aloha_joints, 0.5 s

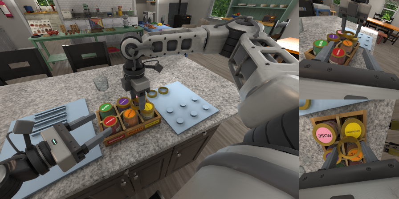R joints 103 51 -101 112 -82 87 -28, 408 -200 117, -1 0 -100, -100 3 1, 60. L joints 70 48 -96 126 -31 -6 -82, 368 -44 139, 26 -96 -14, -97 -26 0, 77. Torso joints 353. Base. Head -35 42. Camera 109 -48 424, 61 -43 -66, -58 -82 0
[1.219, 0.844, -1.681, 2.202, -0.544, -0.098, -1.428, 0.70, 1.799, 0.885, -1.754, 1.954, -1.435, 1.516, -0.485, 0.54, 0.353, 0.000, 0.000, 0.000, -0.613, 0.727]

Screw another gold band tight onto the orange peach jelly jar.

[1.207, 0.843, -1.676, 2.198, -0.550, -0.095, -1.430, 0.70, 1.777, 0.774, -1.728, 1.982, -1.440, 1.501, -0.591, 0.41, 0.355, 0.000, 0.000, 0.000, -0.612, 0.727]
